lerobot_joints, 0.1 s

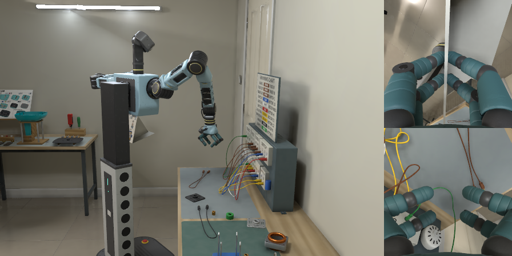R joints -11 127 -31 136 -94 31 120, 299 -369 209, 7 1 -100, -20 98 0, 31, tips 19 -23 109, 19 24 109, -19 23 109, -19 -24 109. L joints 93 111 -85 113 -87 112 2, 250 524 357, -26 -1 -97, 97 -1 -26, 0, tips 19 4 129, 19 -8 129, -19 -9 130, -19 3 129. Torso joints 845. Base. Camera -911 -1791 713, 59 78 -21, 80 -60 1
{"right_j1.pos": -11.1, "right_j2.pos": 126.6, "right_j3.pos": -31.2, "right_j4.pos": 135.5, "right_j5.pos": -93.7, "right_j6.pos": 31.0, "right_j7.pos": 120.2, "right_grip.pos": 28, "right_thumb_x.pos": 18.6, "right_thumb_y.pos": -23.5, "right_thumb_z.pos": 109.1, "right_index_x.pos": 18.6, "right_index_y.pos": 23.8, "right_index_z.pos": 109.3, "right_middle_x.pos": -18.6, "right_middle_y.pos": 23.4, "right_middle_z.pos": 109.2, "right_ring_x.pos": -18.6, "right_ring_y.pos": -23.7, "right_ring_z.pos": 109.3, "left_j1.pos": 93.0, "left_j2.pos": 110.9, "left_j3.pos": -84.7, "left_j4.pos": 113.1, "left_j5.pos": -87.1, "left_j6.pos": 112.3, "left_j7.pos": 2.3, "left_grip.pos": 0, "left_thumb_x.pos": 18.6, "left_thumb_y.pos": 4.1, "left_thumb_z.pos": 129.0, "left_index_x.pos": 18.6, "left_index_y.pos": -8.5, "left_index_z.pos": 129.1, "left_middle_x.pos": -18.6, "left_middle_y.pos": -9.4, "left_middle_z.pos": 129.7, "left_ring_x.pos": -18.6, "left_ring_y.pos": 2.8, "left_ring_z.pos": 129.5, "t1.pos": 844.5, "forward.pos": 0.0, "left.pos": 0.0, "turn_left.pos": 0.0}

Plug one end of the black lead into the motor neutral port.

{"right_j1.pos": -10.3, "right_j2.pos": 126.8, "right_j3.pos": -33.2, "right_j4.pos": 135.2, "right_j5.pos": -93.1, "right_j6.pos": 29.7, "right_j7.pos": 118.5, "right_grip.pos": 28, "right_thumb_x.pos": 18.6, "right_thumb_y.pos": -23.5, "right_thumb_z.pos": 109.1, "right_index_x.pos": 18.6, "right_index_y.pos": 24.0, "right_index_z.pos": 109.1, "right_middle_x.pos": -18.6, "right_middle_y.pos": 23.5, "right_middle_z.pos": 109.1, "right_ring_x.pos": -18.6, "right_ring_y.pos": -23.8, "right_ring_z.pos": 109.2, "left_j1.pos": 93.3, "left_j2.pos": 111.6, "left_j3.pos": -84.1, "left_j4.pos": 115.1, "left_j5.pos": -86.7, "left_j6.pos": 113.1, "left_j7.pos": 3.6, "left_grip.pos": 0, "left_thumb_x.pos": 18.3, "left_thumb_y.pos": -14.0, "left_thumb_z.pos": 118.0, "left_index_x.pos": 18.6, "left_index_y.pos": 25.4, "left_index_z.pos": 102.1, "left_middle_x.pos": -18.6, "left_middle_y.pos": 28.6, "left_middle_z.pos": 98.6, "left_ring_x.pos": -17.6, "left_ring_y.pos": -30.3, "left_ring_z.pos": 102.5, "t1.pos": 844.6, "forward.pos": -18.4, "left.pos": -31.2, "turn_left.pos": 0.0}
